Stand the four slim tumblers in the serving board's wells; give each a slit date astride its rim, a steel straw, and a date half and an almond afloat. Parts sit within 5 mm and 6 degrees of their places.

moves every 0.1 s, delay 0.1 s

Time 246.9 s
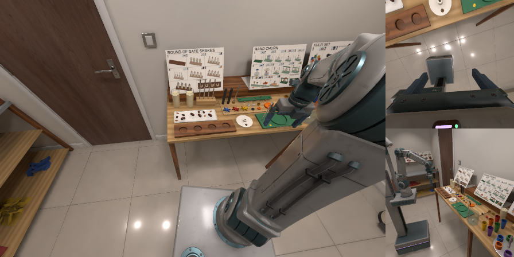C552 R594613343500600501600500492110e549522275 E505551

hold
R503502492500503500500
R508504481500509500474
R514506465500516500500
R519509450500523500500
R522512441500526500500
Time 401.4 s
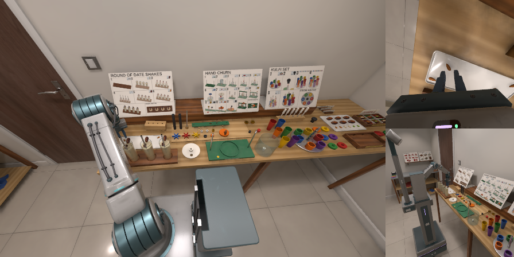C547 R381677393506599488589500546032e418573336 E405547

R501502498484530495500
R500501498483532497500
R499500498483532499500
R498500498483532501500
R497500499483532504500
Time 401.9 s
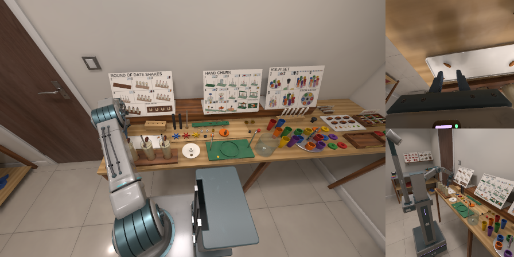C547 R381677392496590457600500491032e419589344 E405547

R496500500483532506500
R496499500485530507500
R496499501487526507500
R496499501491519506500
R497500501494513504500
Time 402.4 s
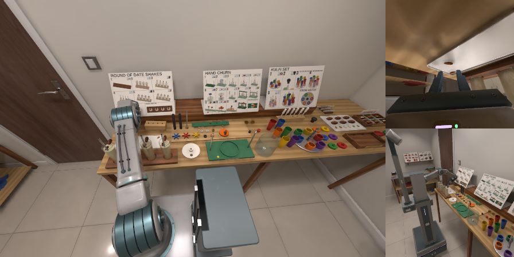C547 R379677392461574445581500442032e431594351 E405547

R498499500497507502500
hold
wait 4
R501500500
hold
R501500500
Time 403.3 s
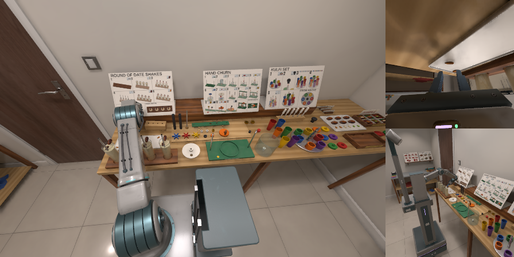C547 R379677392454571446576500435032e434594352 E405547

hold
hold
R500508500500501501500
R500516500500502501500
R501516500500502500500
R500510500
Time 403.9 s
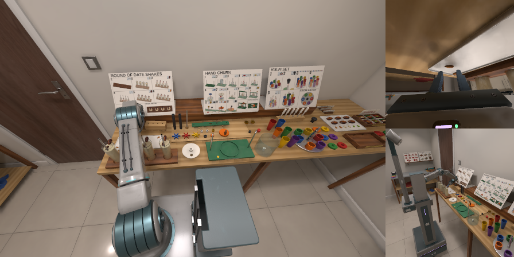C547 R379680393453570447575500434032e434595352 E405547

R500505500
R500502500500500500497
R500501500500500500496
hold
R500502500500500500497
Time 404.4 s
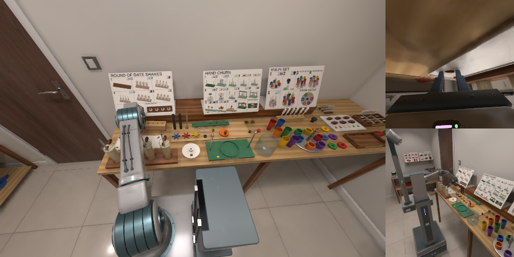C547 R379683393452570447574500433028e434597353 E405547

hold
R500502500500500499497
hold
hold
hold
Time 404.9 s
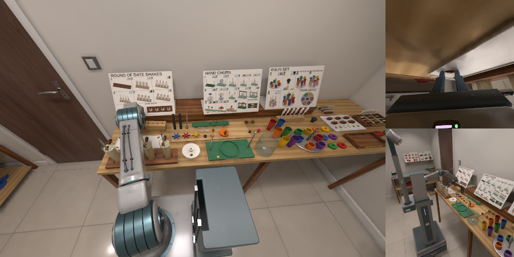C547 R379683393453570447575500433023e434597353 E405547

R500502500500500500497
R500502500500500500496
R500502499500500500508
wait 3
R500499499
R499496499502500498500
R499492499509500491500
R501490499517500484500
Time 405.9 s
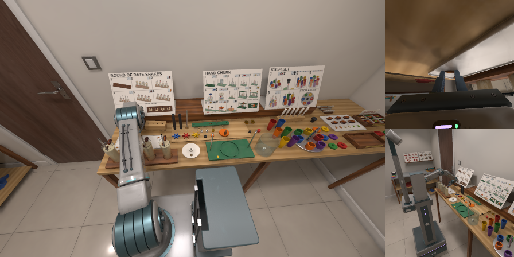C547 R379682392454573449574500433023e434596352 E405547

R501492498522499481500
R502496499523499480500
R502498500523500479500e468466466
R502499500522500479500
R502499500522500480500
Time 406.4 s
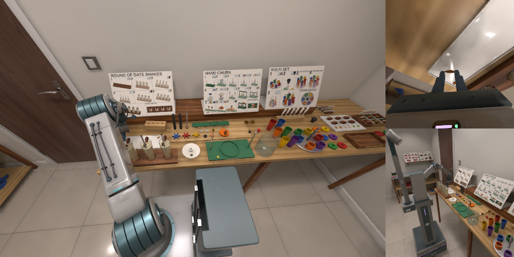C547 R380679392485597483575500433023e420574338 E405547

R502500500523500480500
R502501500523500479500
R501502500523500479500
R501502501522500479500
R502503501522500479500
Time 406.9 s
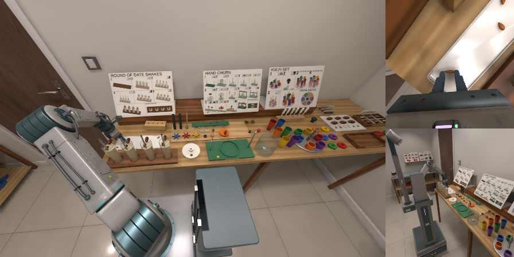C547 R381680392520595523575500433023e398570316 E405547

R502503501523500480500
R502503501522500481500
R501503500514500487500
R500505500506500495500
R501506501
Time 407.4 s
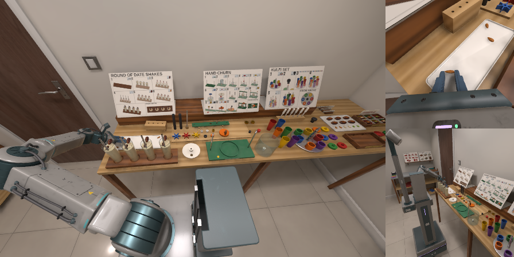C547 R382681393545573551575500433023e377588294 E405547

hold
hold
R500501499500500500510
R500501499500500500509
hold
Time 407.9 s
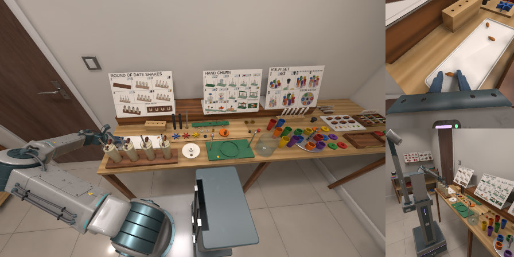C547 R382683392545573551575500433033e376590294 E405547

hold
hold
hold
R500491500
R500480500
R500465500
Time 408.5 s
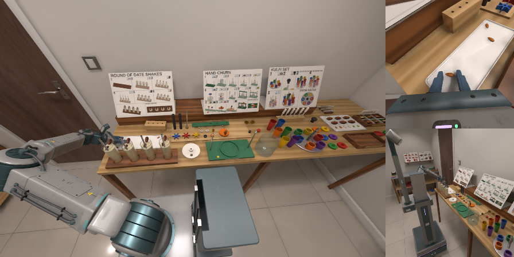C547 R382680392545573551575500433032e377589293 E405547

R501454501500500500486
R501443501
R501436501
R502432502
R502432502499500500500
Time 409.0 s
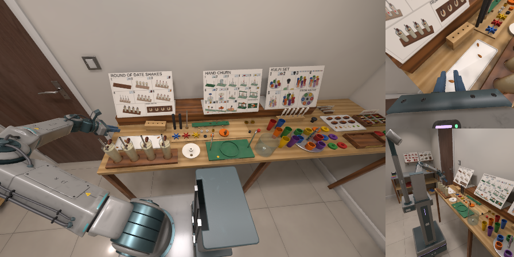C547 R382652393545573551575501434018e382573290 E405547

R501433502497495501500
R499437503495488503500
R500455506489477506500
R501479508484468508500
R500513506482463507500
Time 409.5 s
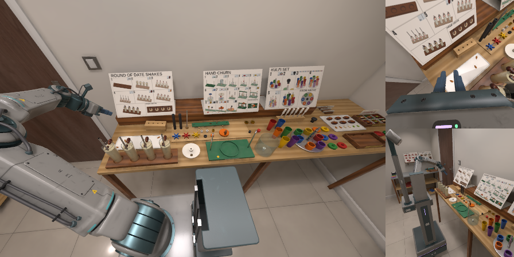C547 R382622395527582551589499454018e399551289 E405547

R497543501481462505500
R495561498480462503500
R496565496479462500500
R498566494480463497500
R498565494480463495500
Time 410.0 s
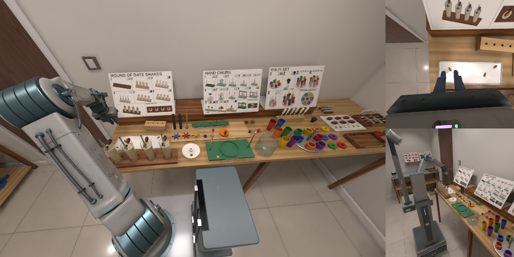C547 R381647395496597525598498522018e417546309 E405547

R500562495482464493500
R502557496484466492500
R503543496489474493500
R502528498493484494500
R501513499497492497500
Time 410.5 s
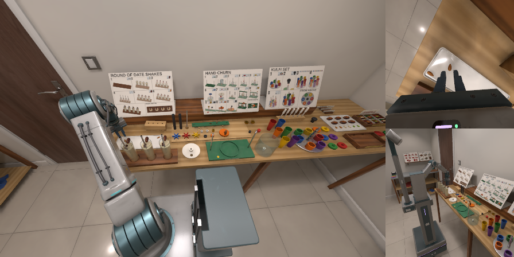C547 R382675392503600497570500571018e417566330 E405547

hold
R501500500
hold
R500500500500501500500
R500503500500506500500
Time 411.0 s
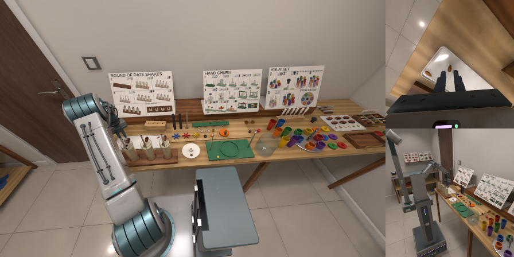C547 R382677393505600495567500574018e416570332 E405547

R500505500500512500500
R500508501500516500500
R499509501500517500500
R500511501500512500500
R500511500
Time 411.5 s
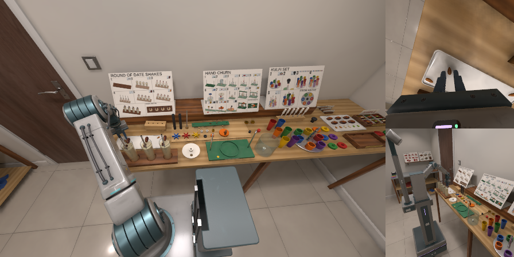C547 R381681393504600494582500557018e415572333 E405547

R500510500
R500507500
hold
R500500500500500500497
R500500500
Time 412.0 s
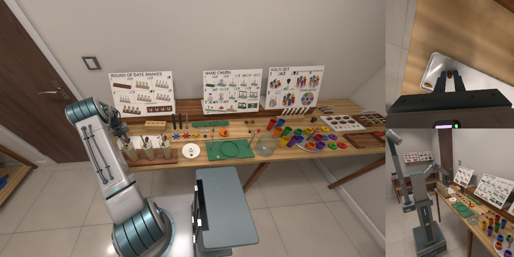C547 R381684393504600494583500555017e414574334 E405547

R500500500500500500497
hold
R500500500500500500497
hold
hold
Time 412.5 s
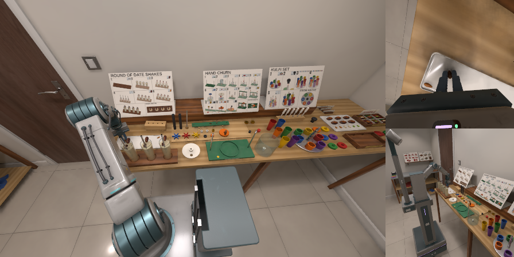C547 R381684393504600494583500555011e414575334 E405547

hold
hold
hold
R499500499
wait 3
R500489500
R500476499500501500500
R501461497501505500500
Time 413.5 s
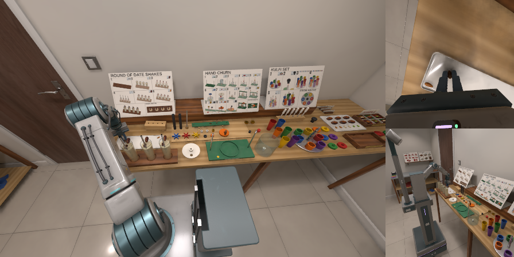C547 R381683393504600494583500555011e414574333 E405547

R501451493500509500500
R501444490500512500500
R502443486500513500500
R503445479500513499500
R505450472499513499500
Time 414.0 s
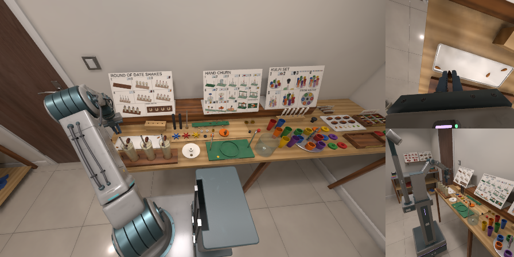C547 R382657389502600494591500541011e418558323 E405547

R506462460499513500500
R508475452500514500500
R508490448500513500500e516471465
R508500452499511500500
R506506465499508500500
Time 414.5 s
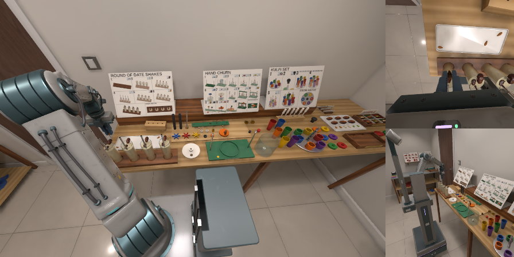C547 R385640367501600494599500517011e425540305 E405547

R503508478500505499500
R501506490500503499500
hold
R501500500499500500500
R500500500
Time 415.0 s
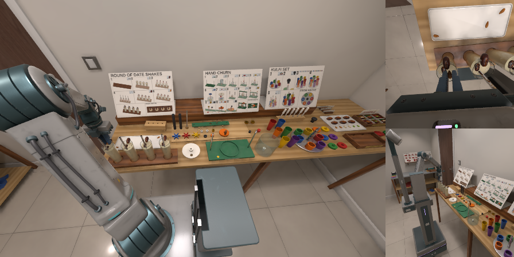C547 R387642356501600494600500508011e427536299 E405547

hold
hold
hold
R500503498
R501505497
R501506497
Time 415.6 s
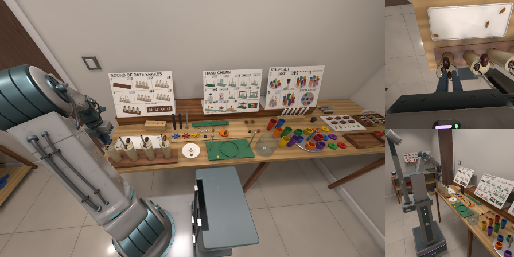C547 R387643356501600493600500508011e427536299 E405547

R500506497
R499505498
R500503499
hold
R500500500501500501504
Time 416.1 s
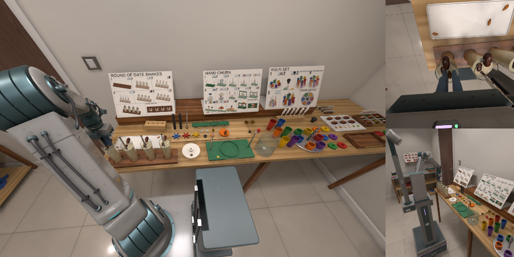C547 R387646355501600493600500508011e426536299 E405547

hold
R500500500500500500500
hold
hold
hold
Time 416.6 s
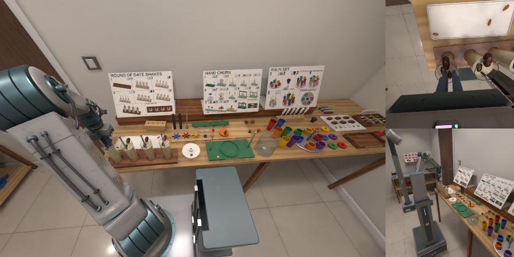C547 R387646355500600493600500508013e426536299 E405547

R501499500
R500495501
R500491502
R500490505
R500491507
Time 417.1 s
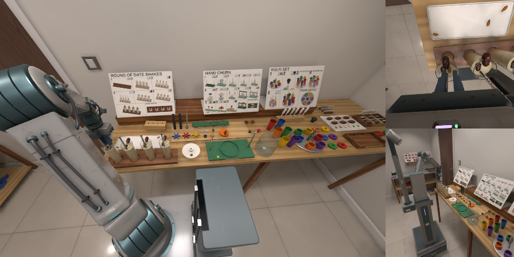C547 R387644355500600493600500508015e427536299 E405547

R500495505
hold
hold
R498498510500503500500
R497496521500508500500
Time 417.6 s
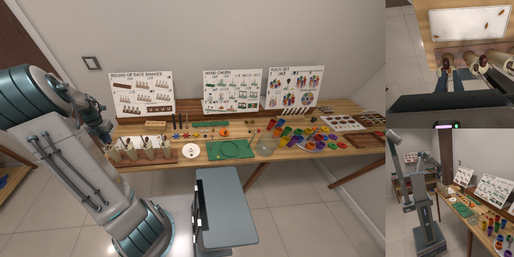C547 R387641357500600493600500508015e427536299 E405547

R496497531501520500500
R494500536502532500500
R491508536502538499500
R489517535502539499500
R487525530502540499500
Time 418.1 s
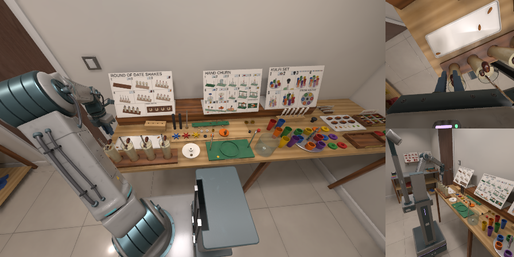C547 R384641373498600495594500466015e421543306 E405547

R487530525502540499500
R487533520502540499500
R487535517502540499500
R487537513502540499500
R488538506501538499500
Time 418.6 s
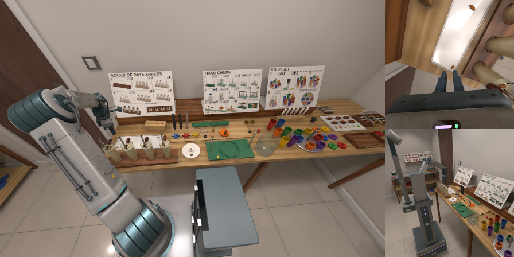C547 R377657386499600499546499411015e407558314 E405547

R490540494501530499500
R493539483501520499500
R496528478501510500500
R499515480
R501505489
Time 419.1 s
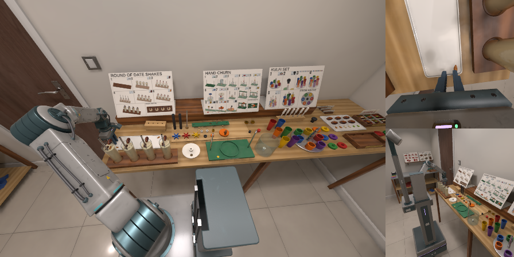C547 R373677382500600500501500400015e397569314 E405547

hold
R501500500
hold
R500501500
R500504499
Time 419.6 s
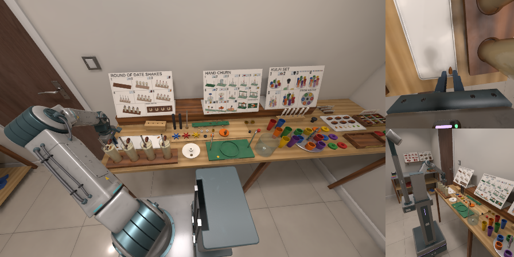C547 R373678379500600500501500400015e397568312 E405547

R500507499
R500508499
R500507499
R500505499
hold
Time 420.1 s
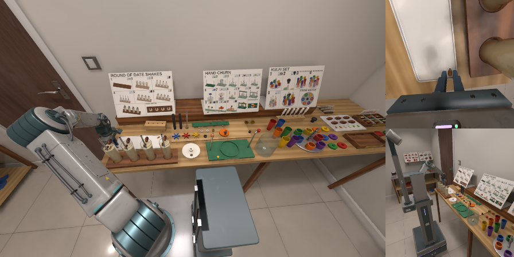C547 R373682379500600500501500400015e396569313 E405547

hold
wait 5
R500502500
R500505501
R501506501
R501504501
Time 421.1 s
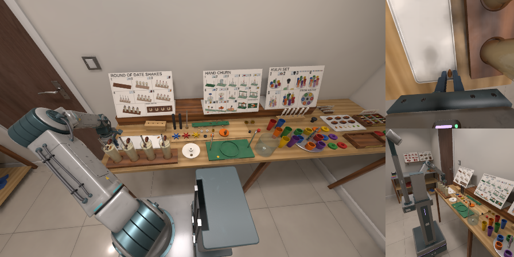C547 R373683379500600500501500400015e396570313 E405547

R500503500
R499501500500500500497
R500500500500500500496
R500500500500500500497
hold
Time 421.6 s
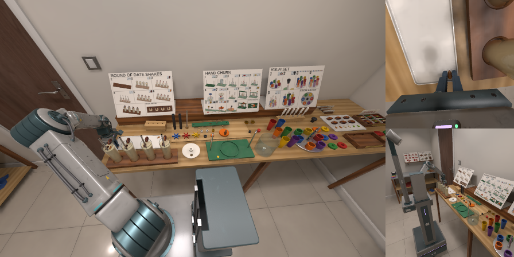C547 R373684379500600500501500400011e396571314 E405547

hold
hold
R501487501
R501473504500499500500
R505460515500496500500
R511454524500491500500
